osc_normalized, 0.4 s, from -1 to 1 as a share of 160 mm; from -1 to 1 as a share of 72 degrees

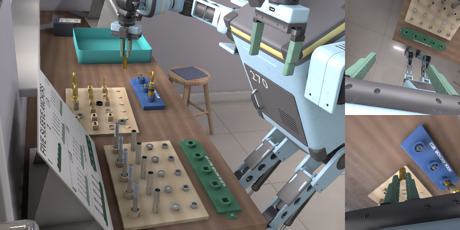R 422 -516 149, 1 0 -100, -79 61 -1, 14. L 368 278 419, 0 0 -100, 0 -100 0, 110. Base. Camera 907 907 689, -40 -79 -47, -91 41 9

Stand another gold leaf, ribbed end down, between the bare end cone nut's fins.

[-0.377, -0.074, -0.120, -0.001, -0.003, 0.348, 1.00, 0.000, 0.000, 0.000, 0.000, 0.000, 0.000, -1.00, 0.000, 0.000, 0.000]
